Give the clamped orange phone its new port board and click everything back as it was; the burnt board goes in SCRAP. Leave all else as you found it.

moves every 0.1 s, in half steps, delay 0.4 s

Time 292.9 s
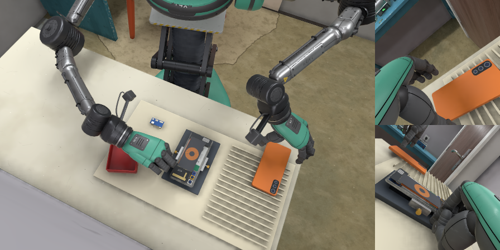C564 R493672306547586478578448464000t521544580i517546624m506544574r490540567l477539560e409652395 L565663310501600497410502544088t515505624i521402625m504401625r487401622l472401605e603603381

Li498497499m501507479r502511469l504523455
Li499497499m501502493l500502476
Lm501501497r500500498l500498492
Ri500496499 L499500499t500497501i499503501m500500498r500499495l500499496
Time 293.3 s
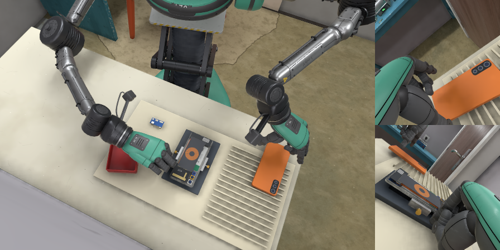C564 R493672306547586478578448464000t521544580i518546624m506544574r490540567l477539560e409652395 L565664310501600497410502544071t515511623i517397625m505453588r489456590l477451599e602603381

L482500498499500501500t500492502i499508502l500500497
Ri500498499 L459500498497500503500t500489501i500511501r500500497
Ri500498499 L429502499497500503500t500488501i500512500
L404502499497500506500t500491497i500510494e442486464
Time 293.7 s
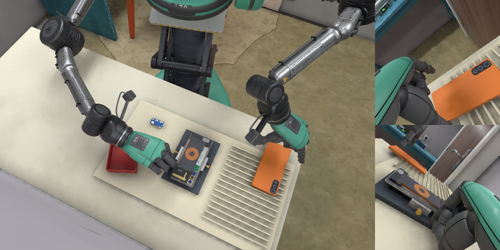C564 R493672306547586478578448464000t521544580i518546624m506544574r490540567l477539560e409652395 L565664310501600497410502544072t515512623i516394624m506457575r490460570l479461562e602603381

Ri500496498 L380502500496500507500t500491492i500512486e427484459
L366500500496498510500t500489485i501512484e410486456
Ri500496499 L359502501496498510500t500490485i501509489e404494459
L359500498496498510500t500495491i500503495e399498465
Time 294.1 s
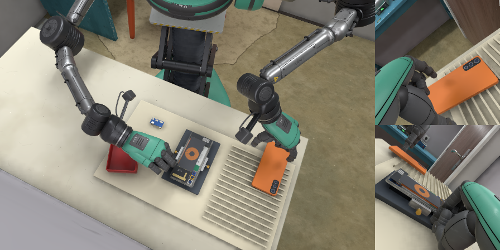C564 R493672306547586478578448464000t521544581i517548625m506544574r490540567l477539560e409652395 L554664310499600495410502544051t515499625i515409625m506456574r490460566l479461559e595602376

Ri501494498 L373502501494498508500t500499498i500498500
Ri500496498 L394506500494500508500t500495498i500503499m500500499r500500499l500500499
L432518499t500498499i500501500m501500500r501500500l501500500
L465528498t500497499i500503499r500500499
